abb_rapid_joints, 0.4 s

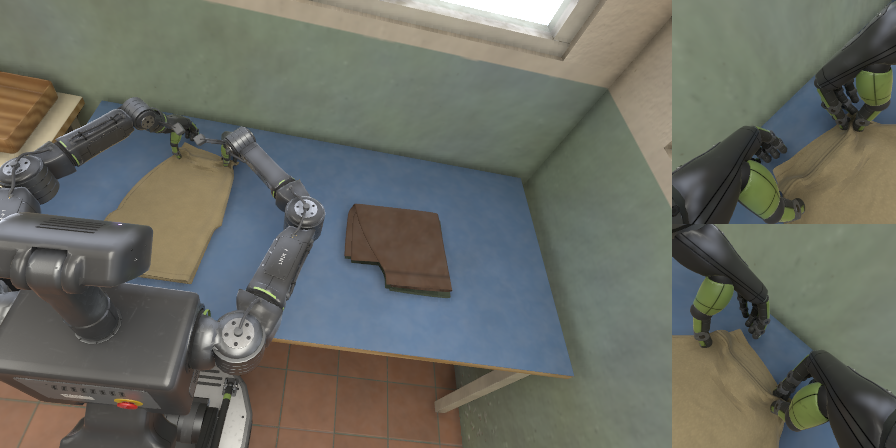R joints 89 20 -91 64 -108 51 -141, 670 -51 24, 1 14 -99, 97 24 5, 3, tips 16 33 125, 21 50 126, 8 52 127, -12 47 122, -28 49 109. L joints 85 18 -79 55 76 -55 20, 689 73 30, -1 -13 -99, -94 34 -3, 66, tips 15 -6 124, 21 -87 125, 4 -87 125, -13 -88 121, -27 -87 110. Torso joints 269. Base. Camera -197 -277 983, 58 -11 -81, 6 -98 18
T_ROB_R: MoveAbsJ [89.0,20.0,-91.1,64.5,-107.6,51.0,-140.6], vmax, fine, tool0;
T_ROB_R: g_MoveTo 2.8;
T_ROB_R: Set_thumb [16.3,33.2,124.6];
T_ROB_R: Set_index [21.4,50.1,125.6];
T_ROB_R: Set_middle [7.8,52.0,126.6];
T_ROB_R: Set_ring [-12.5,47.3,121.5];
T_ROB_R: Set_little [-28.0,49.1,109.3];
T_ROB_L: MoveAbsJ [84.6,18.5,-79.3,54.7,75.5,-55.0,19.5], vmax, fine, tool0;
T_ROB_L: g_MoveTo 66.0;
T_ROB_L: Set_thumb [15.0,-6.3,124.1];
T_ROB_L: Set_index [21.2,-87.1,125.2];
T_ROB_L: Set_middle [3.9,-87.5,125.1];
T_ROB_L: Set_ring [-12.5,-87.7,121.4];
T_ROB_L: Set_little [-27.0,-86.5,109.9];
Set_torso [268.8];
Set_base [0.0,0.0,0.0];

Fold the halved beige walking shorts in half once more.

T_ROB_R: MoveAbsJ [88.8,20.1,-91.1,64.4,-107.6,51.0,-140.6], vmax, fine, tool0;
T_ROB_R: g_MoveTo 0.5;
T_ROB_R: Set_thumb [20.7,76.5,101.5];
T_ROB_R: Set_index [17.9,25.5,113.2];
T_ROB_R: Set_middle [4.8,37.5,118.9];
T_ROB_R: Set_ring [-12.3,47.6,121.2];
T_ROB_R: Set_little [-27.8,49.8,109.3];
T_ROB_L: MoveAbsJ [85.4,17.8,-79.1,53.5,75.4,-55.8,20.3], vmax, fine, tool0;
T_ROB_L: g_MoveTo 66.6;
T_ROB_L: Set_thumb [14.5,-6.2,124.5];
T_ROB_L: Set_index [21.2,-86.9,125.2];
T_ROB_L: Set_middle [3.9,-87.7,125.1];
T_ROB_L: Set_ring [-12.4,-87.5,121.2];
T_ROB_L: Set_little [-27.8,-90.1,108.5];
Set_base [0.0,0.2,0.0];
